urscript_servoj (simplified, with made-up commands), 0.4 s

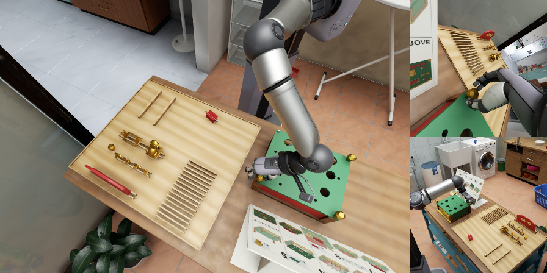R joints 126 68 22 86 85 88 -33, 375 -495 118, 0 1 -100, -70 -72 0, 29, tips 12 18 104, 20 60 105, 5 59 105, -8 34 56. Torso joints 825. Base. Camera 466 -729 748, -43 23 -88, 51 86 -3
servoj([2.2024, 1.1806, 0.3768, 1.5067, 1.4869, 1.5303, -0.5799])
rq_move(164)
set_thumb([0.012, 0.018, 0.104])
set_index([0.020, 0.060, 0.105])
set_middle([0.005, 0.059, 0.105])
set_ring([-0.008, 0.034, 0.056])
set_torso([0.825])
set_base([0.000, 0.000, 0.0000])

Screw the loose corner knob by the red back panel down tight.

servoj([2.5720, 1.7121, 0.3313, 1.8566, 0.7604, 1.5244, -1.2961])
rq_move(165)
set_thumb([0.011, 0.019, 0.104])
set_middle([0.006, 0.059, 0.105])
set_base([0.000, 0.000, -0.0002])
